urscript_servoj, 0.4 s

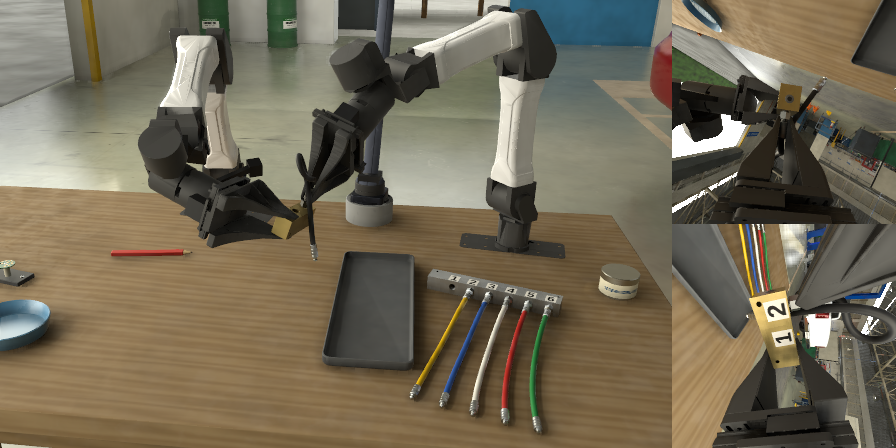R joints 15 27 91 10 31 51, 474 -22 1029, 17 93 -31, -4 32 94, 30. L joints 44 1 105 14 108 30, 416 -5 1054, 80 -36 -48, 23 93 -30, 11. Camera 1331 275 1420, -89 -23 -40, -26 97 1
servoj([0.2568, 0.4635, 1.5837, 0.1809, 0.5380, 0.8833]) # right
rq_move(154) # right
servoj([0.7748, 0.0179, 1.8316, 0.2462, 1.8832, 0.5219]) # left
rq_move(218) # left

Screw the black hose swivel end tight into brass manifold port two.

servoj([0.2570, 0.4635, 1.5837, 0.1809, 0.5388, 0.8835]) # right
rq_move(191) # right
servoj([0.4953, 0.0441, 1.9069, 0.0522, 0.9494, -0.1490]) # left
rq_move(228) # left
